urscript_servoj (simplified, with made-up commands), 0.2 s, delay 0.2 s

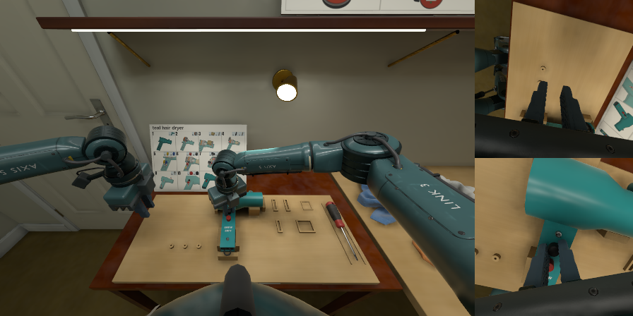R joints 87 7 -105 86 -92 75 49, 434 30 813, 0 0 -100, 50 -87 0, 15. L joints 96 64 -98 124 -89 86 -30, 371 248 914, 0 -1 -100, 100 0 0, 20. Torso joints 349. Base. Head 0 38. Camera 115 0 1290, 79 0 -61, 0 -100 0
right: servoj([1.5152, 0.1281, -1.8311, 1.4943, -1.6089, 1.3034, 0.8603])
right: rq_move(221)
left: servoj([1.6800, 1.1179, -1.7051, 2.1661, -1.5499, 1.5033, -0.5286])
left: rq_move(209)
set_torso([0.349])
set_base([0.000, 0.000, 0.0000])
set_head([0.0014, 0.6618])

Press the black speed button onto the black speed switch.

right: servoj([1.5160, 0.1292, -1.8304, 1.4966, -1.6084, 1.3037, 0.8616])
right: rq_move(198)
left: servoj([1.6813, 1.1179, -1.7041, 2.1660, -1.5482, 1.5048, -0.5289])
